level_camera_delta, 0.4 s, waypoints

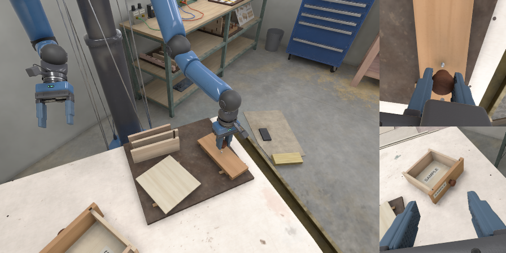R -413 463 490, 13 58 -81, -99 0 -16, 70. L 137 681 590, 0 100 0, 91 0 41, 30. Base. Camera 1511, 0 70 71, 100 0 0

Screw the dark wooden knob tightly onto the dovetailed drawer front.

R500500500500500500500 L500523499500501500470 B501499500
